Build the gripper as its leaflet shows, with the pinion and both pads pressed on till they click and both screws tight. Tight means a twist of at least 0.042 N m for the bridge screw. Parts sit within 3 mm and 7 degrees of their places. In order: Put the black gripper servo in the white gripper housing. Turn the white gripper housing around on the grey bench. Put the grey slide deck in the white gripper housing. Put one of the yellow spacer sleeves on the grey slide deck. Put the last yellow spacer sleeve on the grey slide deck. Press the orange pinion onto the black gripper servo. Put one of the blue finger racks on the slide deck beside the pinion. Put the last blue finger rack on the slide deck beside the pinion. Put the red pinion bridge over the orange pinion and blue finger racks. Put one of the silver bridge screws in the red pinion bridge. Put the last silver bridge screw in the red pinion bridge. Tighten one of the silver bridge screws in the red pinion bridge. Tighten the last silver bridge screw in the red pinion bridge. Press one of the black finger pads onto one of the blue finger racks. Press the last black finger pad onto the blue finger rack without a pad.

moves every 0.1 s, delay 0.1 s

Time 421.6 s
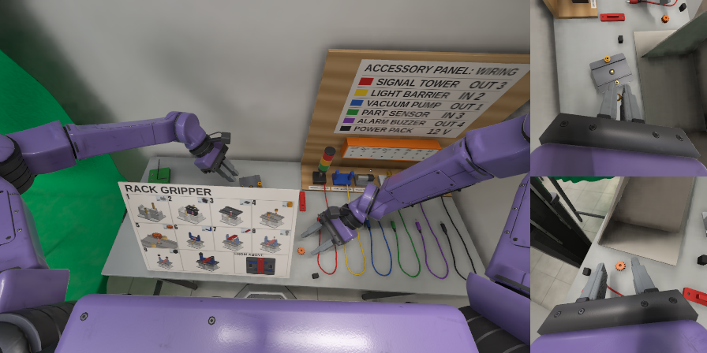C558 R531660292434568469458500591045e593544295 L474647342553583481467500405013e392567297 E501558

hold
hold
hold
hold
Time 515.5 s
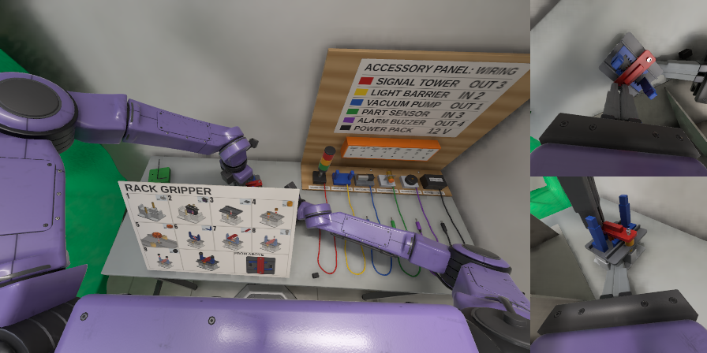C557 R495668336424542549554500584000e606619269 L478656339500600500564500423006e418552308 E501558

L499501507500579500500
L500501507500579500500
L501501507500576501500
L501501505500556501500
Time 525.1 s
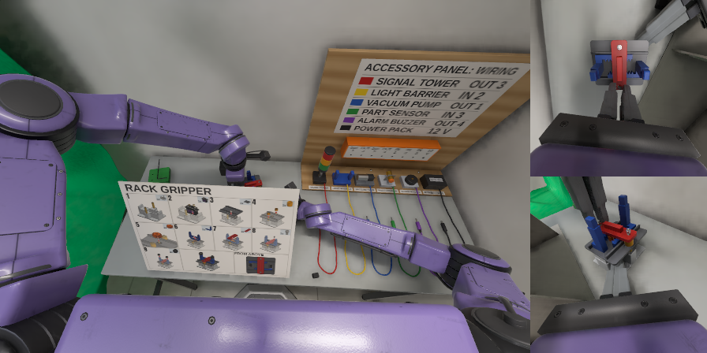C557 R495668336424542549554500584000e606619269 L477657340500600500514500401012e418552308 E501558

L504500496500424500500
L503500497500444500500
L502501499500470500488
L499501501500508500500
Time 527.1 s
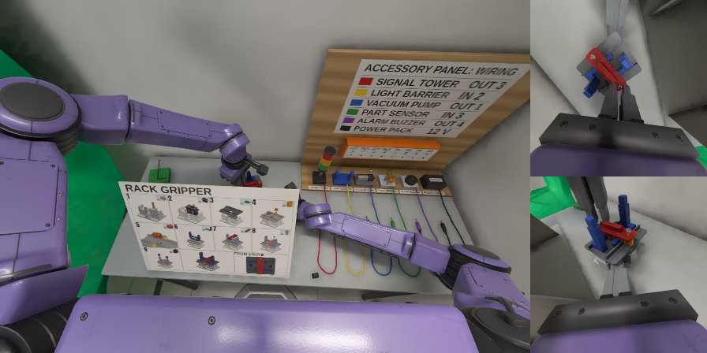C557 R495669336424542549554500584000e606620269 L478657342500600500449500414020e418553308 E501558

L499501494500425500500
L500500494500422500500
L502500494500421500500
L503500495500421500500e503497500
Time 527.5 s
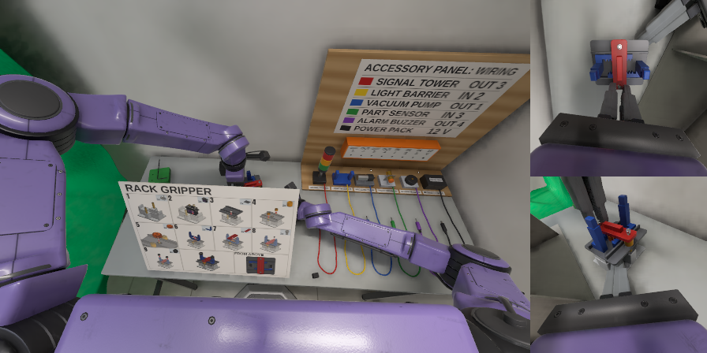C557 R495669336424542549554500584000e606620269 L477657340500600500524500403012e418552308 E501558

L504500496500424500500
L503500497500444500500
L502500499500470500489
L499501501500508500500
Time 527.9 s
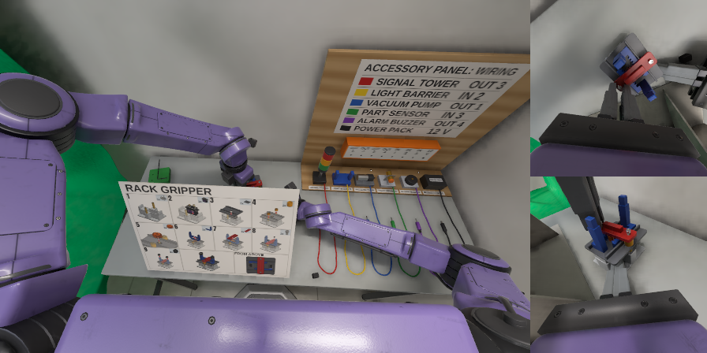C557 R495669336424542549554500584000e606620269 L478657339500600500583500444012e419552308 E501558

L497501503500541500500
L497501505500563500500
L497501506500574500500
L498501507500578500500
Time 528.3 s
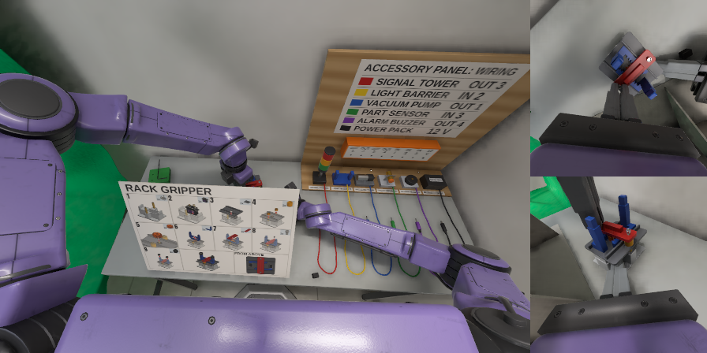C557 R495669336424542549554500584000e606620269 L478657339500600500564500423006e418552308 E501558

L499501507500579500500
L500501507500579500500
L501501507500575500500
L502500505500556500500
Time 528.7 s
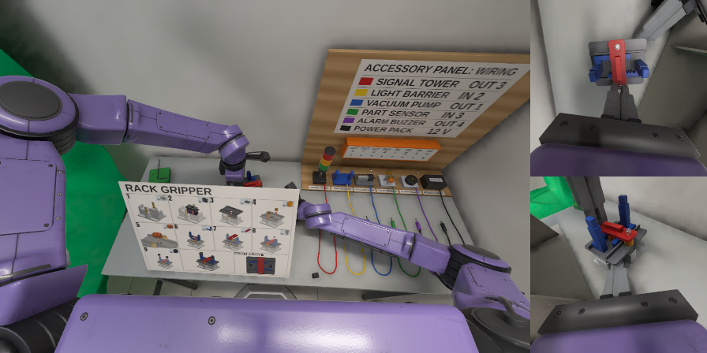C557 R495669336424542549554500584000e606620269 L477657341500600500487500401006e418553308 E501558

L501500503500530500514
L500500500500492500506e503497500
L499500497500459500500
L498500495500437500500
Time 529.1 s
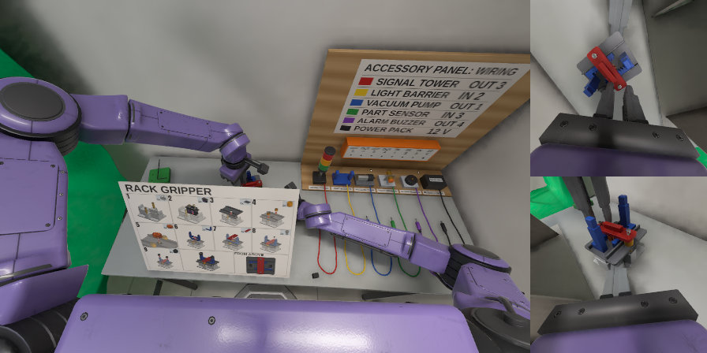C557 R495669336424542549554500584000e606620269 L478657342500600500451500413012e419553308 E501558

L499501495500426500500
L500501495500423500500
L501501495500421500500
L503500495500421500500e503497500
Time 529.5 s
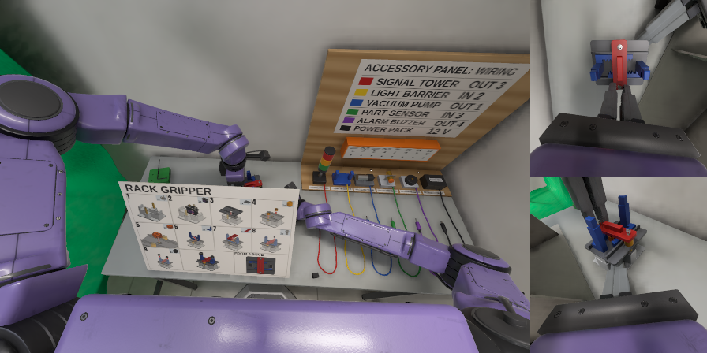C557 R495669336424542549554500584000e606620269 L477657341500600500514500401012e418552308 E501558

L504500495500424500500
L503500497500444500500
L502500499500470500488
L499500501500508500500
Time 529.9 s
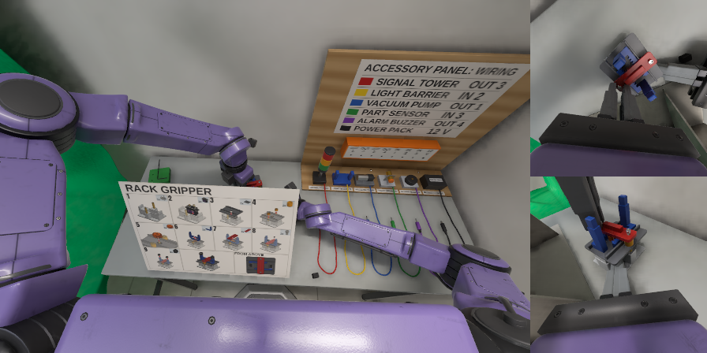C557 R495669336424542549554500584000e606620269 L478657339500600500583500444012e419552308 E501558

L497500503500541500500
L497500504500563500500
L497500506500574500500
L498500506500577500500
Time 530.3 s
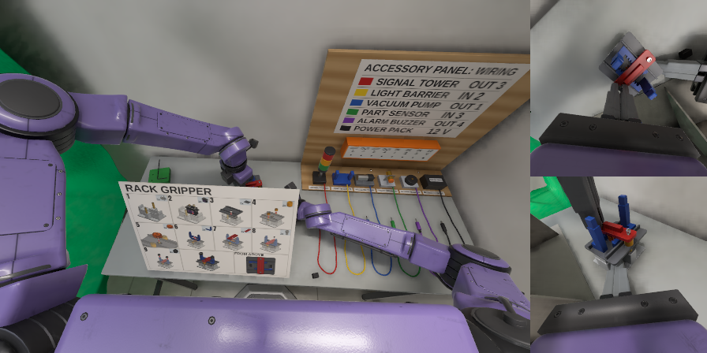C557 R495669336424542549554500584000e606620269 L478657339500600500564500423006e418552308 E501558

L499500507500579500500
L500500507500579500500
L501500507500576500500
L501500505500556500500
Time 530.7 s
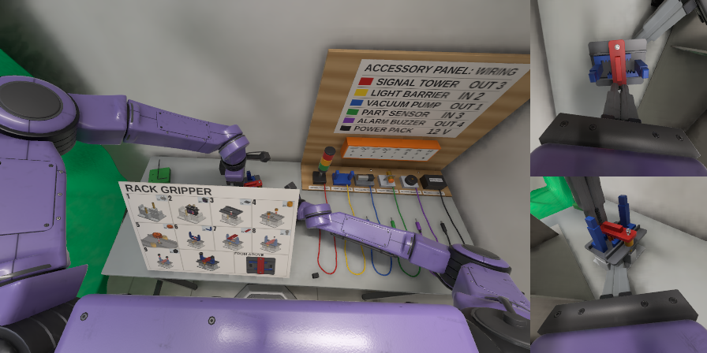C557 R495669336424542549554500584000e606620269 L477657341500600500487500401005e418553308 E501558

L501500503500530500514
L500500500500492500506e502498500
L499500497500459500500
L498501495500437500500
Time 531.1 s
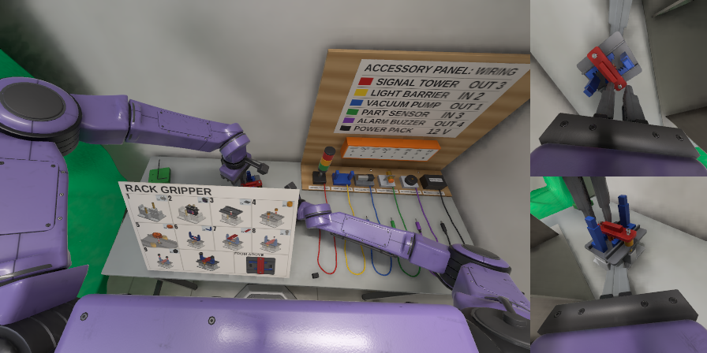C557 R495669336424542549554500584000e606620269 L478657342500600500447500415011e418553308 E501558

L499501494501426500500
L500500494501422500500e501496499
L502500494500421500500e502496499
L503500495500421500500
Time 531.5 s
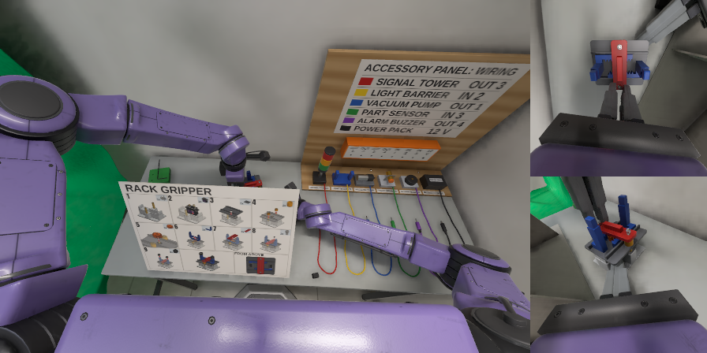C557 R495669336424542549554500584000e606620269 L477657340500600500524500403011e418552308 E501558

L504500496500425500500
L503500497500444500500
L501500499500470500489
L499501501500508500500
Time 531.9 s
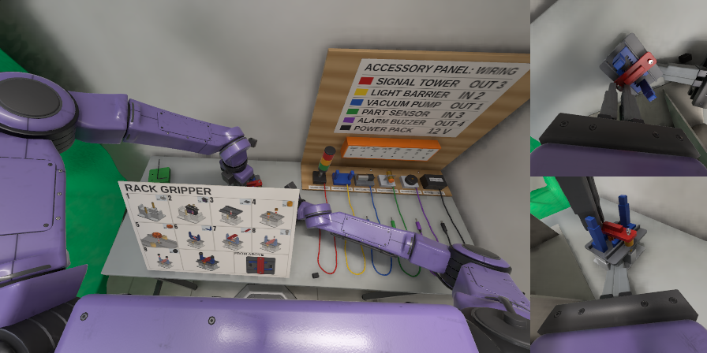C557 R495668336424542549554500584000e606619269 L478657339500600500580500440011e419551308 E501558

L498501503500540500500
L497501505500563500500
L497501506500574500500
L498501507500578500500
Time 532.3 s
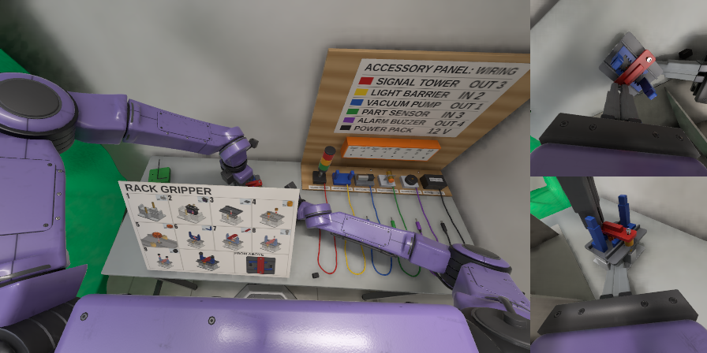C557 R495668336424542549554500584000e606619269 L478657340500600500556500417006e418552308 E501558

L499501507500579500500
L500501507500579500500
L501501507500575500500e504500501
L501501505500556500500
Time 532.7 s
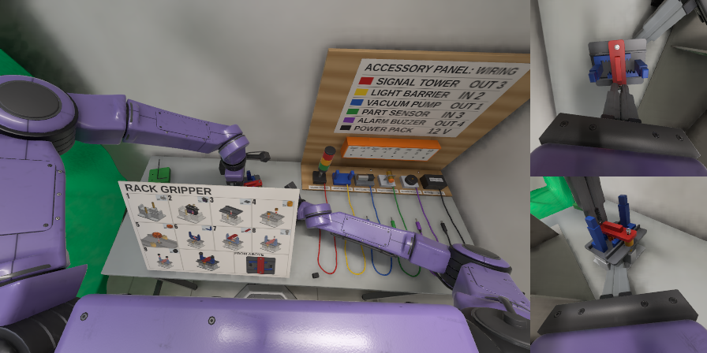C557 R495668336424542549554500584000e606619269 L477657341500600500487500401006e418553308 E501558

L501500503500534500500
hold
hold
hold
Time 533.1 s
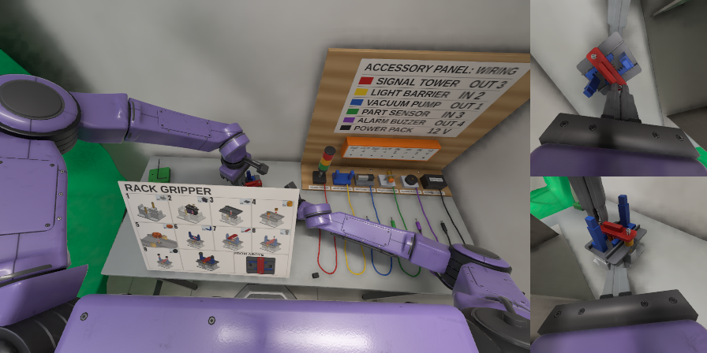C557 R495668336424542549554500584000e606619269 L478656342500600500443500418006e419552308 E501558

hold
L499500499500477500515
L498500497500453500506
L498501496500433500500
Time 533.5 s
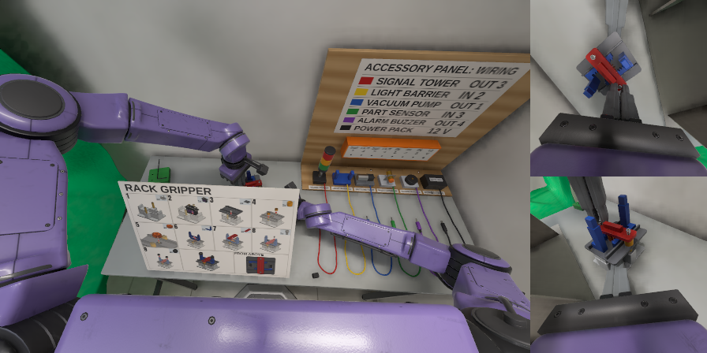C557 R495668336424542549554500584000e606619269 L478656342500600500444500417020e419552308 E501558

L499501495500425500500
L500501494500422500500
L502500494500421500500
L503500495500421500500e503497500
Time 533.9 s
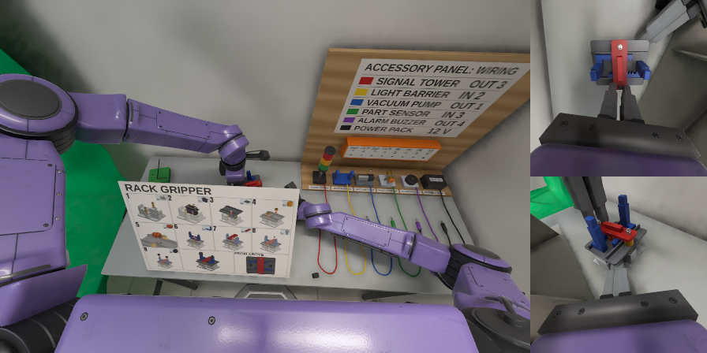C557 R495668336424542549554500584000e606619269 L477657340500600500524500403012e418552308 E501558

L504500496500424500500
L503500497500444500500
L502501498500470500488
L499501501500508500500
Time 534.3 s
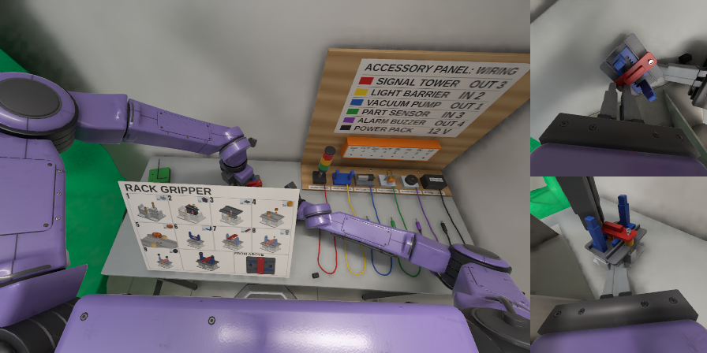C557 R495668336424542549554500584000e606619269 L478656339500600500583500444012e419551308 E501558

L497501503500541500500
L497501504500563500500
L497501506500574500500
L498500506500578500500
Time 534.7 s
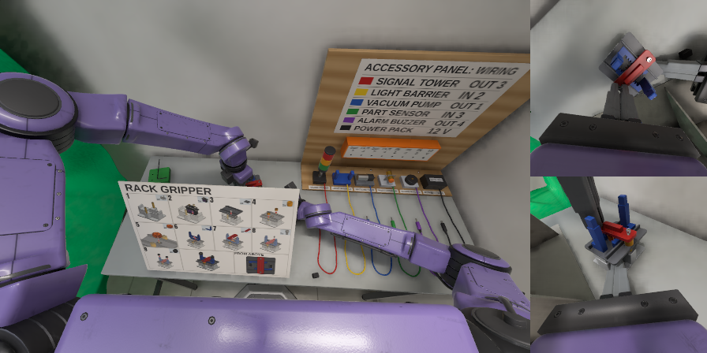C557 R495668336424542549554500584000e606619269 L478657339500600500564500423006e418552308 E501558

L499500507500579500500
L500500507500579500500
L501500507500575500500e505501502
L501500505500556500500
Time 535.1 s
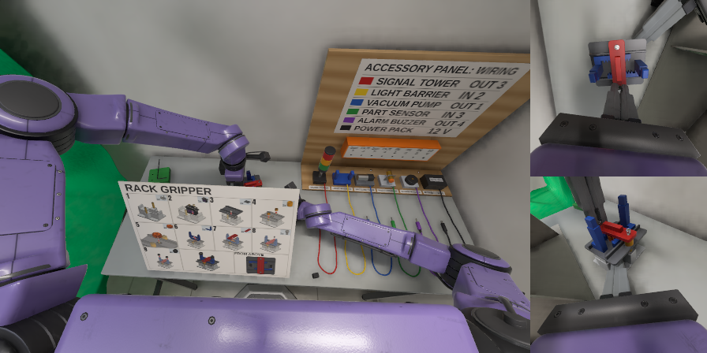C557 R495668336424542549554500584000e606619269 L477657341500600500487500401006e418553308 E501558

L501500503500530500515
L500500500500492500506
L499500498500459500500
L498501496500437500500
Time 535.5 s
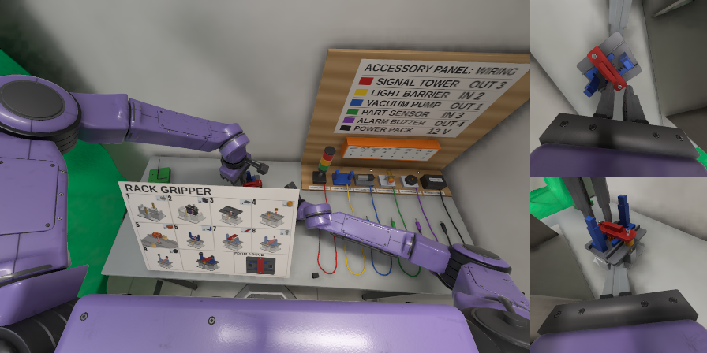C557 R495669336424542549554500584000e606619269 L478657342500600500451500413012e419553308 E501558

L499501495500426500500
L500501494500423500500
L502500494500421500500
L503500495500421500500e504496500
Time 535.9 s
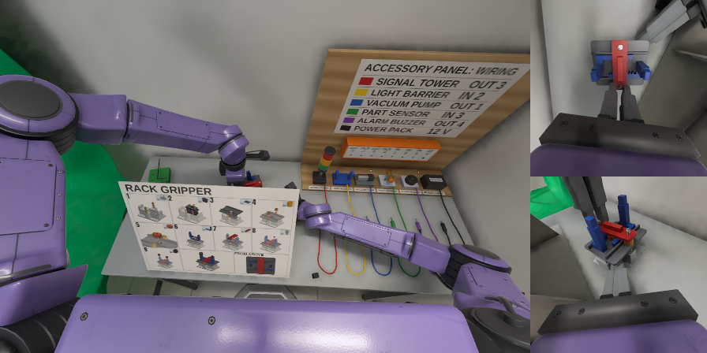C557 R495669336424542549554500584000e606620269 L477657340500600500524500403012e418552308 E501558

L504500496500424500500e505496500
L503500497500444500500e505496500
L501500498500470500489
L499500500500508501500
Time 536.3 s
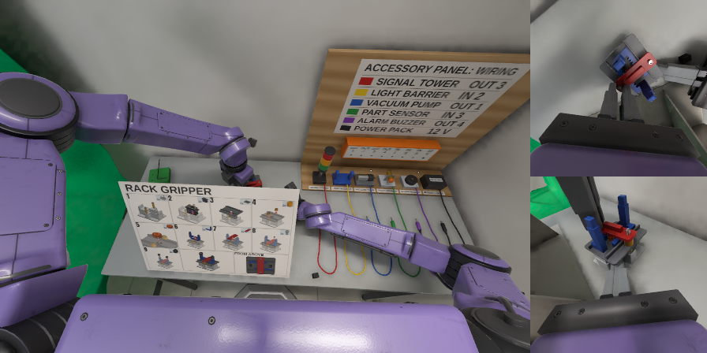C557 R495668336424542549554500584000e606619269 L478657339500600500583500444012e419551308 E501558

L497501503500541501500
L496501504500563500500
L497501506500574500500
L498501507500577500500
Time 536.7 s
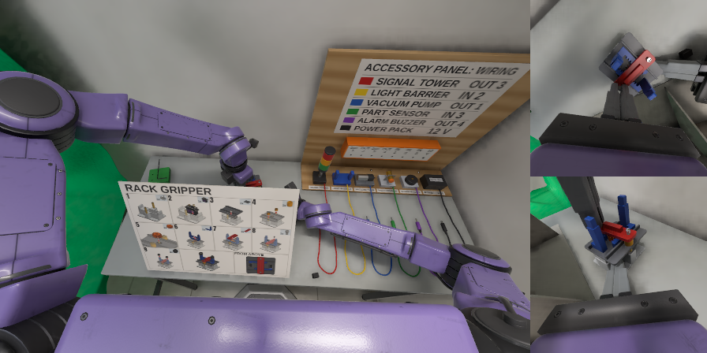C557 R495668336424542549554500584000e606619269 L478657340500600500556500417006e418552308 E501558

L499501507500579500500
L500501507500579500500
L501501507500576500500
L501501505500556500500
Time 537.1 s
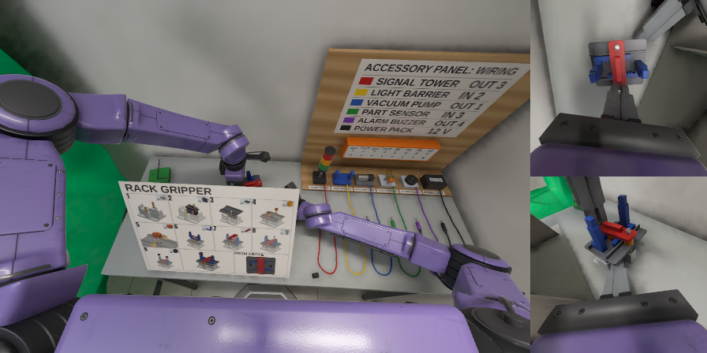C557 R495668336424542549554500584000e606619269 L477657341500600500487500401006e418552308 E501558

L501501503500530500514
L499500500500492500506
L498500498500459500500e501496499
L499500496500437500500
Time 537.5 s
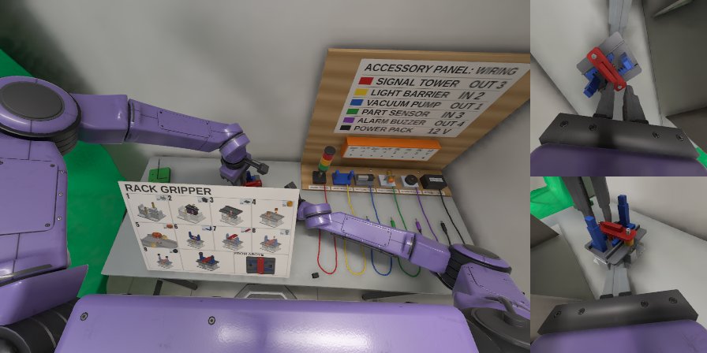C557 R495668336424542549554500584000e606619269 L478657342500600500447500415018e418553308 E501558

L500500495500426500500
L501500494500423500500
L501500494500421500500
L502500495500421500500
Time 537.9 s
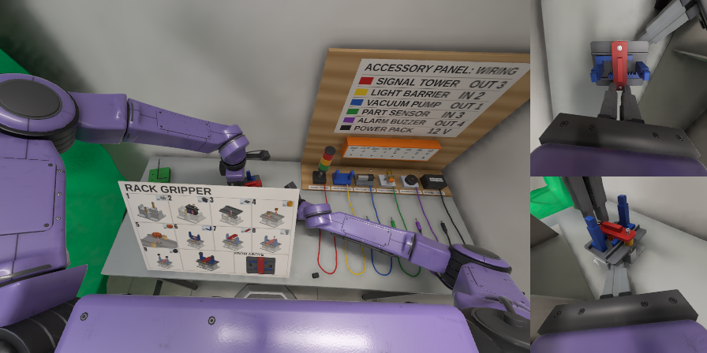C557 R495668336424542549554500584000e606619269 L477657340500600500524500403012e418552308 E501558

L503500496500424500500
L503500497500444500500
L502501499500470500488
L500501501500508500500
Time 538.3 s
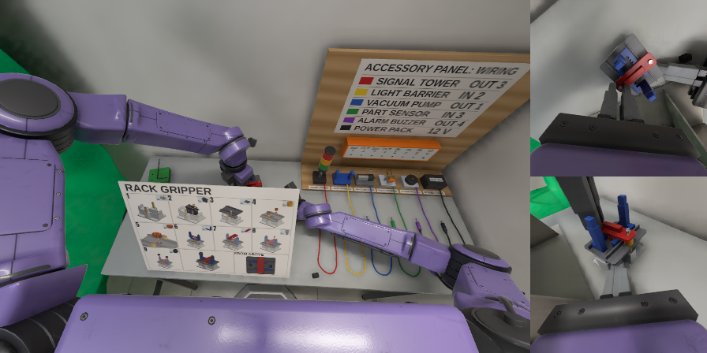C557 R495668336424542549554500584000e606619269 L478656339500600500583500444012e418552308 E501558

L498501503500540500500e502498500
L497501505500563501500
L497501506500574501500
L498501507500578500500
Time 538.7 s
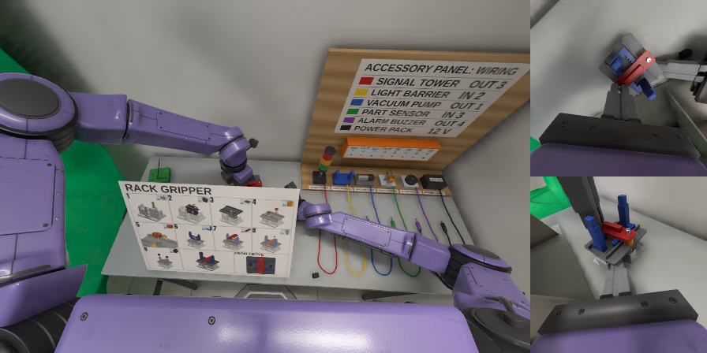C557 R495668336424542549554500584000e606619269 L478657339500600500564500423006e419552308 E501558

L499501507500579500500
L500501507500579500500
L501501507500575500500
L501500505500556500500
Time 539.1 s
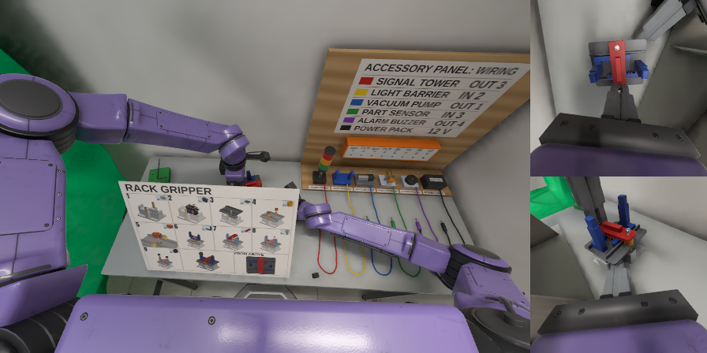C557 R495668336424542549554500584000e606619269 L477657341500600500487500401006e419552308 E501558

L501500504500534500500
hold
hold
hold
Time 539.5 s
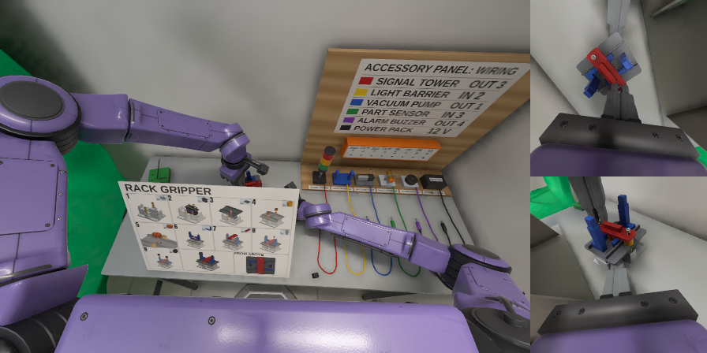C557 R495668336424542549554500584000e606619269 L478657342500600500442500419006e419553308 E501558

hold
hold
L499500499500476500514
L498500497500453500506
